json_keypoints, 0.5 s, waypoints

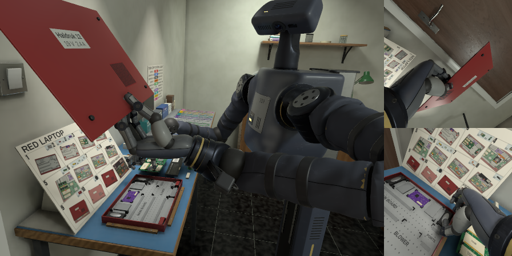R 516 -173 61, 7 31 -95, 100 1 8, 30, tips 16 16 107, 16 78 108, 6 44 74, -10 40 66, -21 39 60. L 482 321 444, 49 -14 86, -87 3 50, 0, tips 15 -41 124, 21 -53 125, 4 -51 125, -12 -49 118, -28 -53 108. Base. Camera 416 723 522, -11 -95 -29, -99 10 4
{"right": {"points": [507.4, -211.1, 174.5, 491.0, -173.5, 59.0, 540.8, -173.2, 62.9], "thumb": [15.8, 15.9, 107.3], "index": [15.8, 78.3, 107.7], "middle": [5.9, 43.5, 74.1], "ring": [-9.7, 40.5, 65.6], "little": [-21.4, 39.2, 60.0]}, "left": {"points": [422.8, 337.5, 340.4, 473.3, 321.3, 448.5, 490.6, 320.8, 438.5], "thumb": [15.1, -41.1, 123.6], "index": [20.5, -53.0, 124.8], "middle": [4.3, -50.9, 125.1], "ring": [-12.0, -48.9, 117.8], "little": [-27.5, -53.2, 108.2]}, "base": [0.0, 0.0, 0.000]}

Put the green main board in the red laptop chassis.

{"right": {"points": [461.3, -353.3, 157.6, 452.2, -293.7, 50.9, 501.0, -304.7, 52.3], "thumb": [15.9, 15.9, 107.3], "index": [16.0, 78.4, 107.7], "middle": [5.7, 43.5, 73.8], "ring": [-9.7, 40.6, 65.6], "little": [-21.3, 39.2, 59.4]}, "left": {"points": [422.8, 337.2, 340.6, 473.2, 321.2, 448.8, 490.5, 320.7, 438.8], "thumb": [18.2, -80.2, 99.5], "index": [19.6, -31.0, 112.6], "middle": [5.2, -38.0, 117.2], "ring": [-11.7, -47.4, 116.9]}}
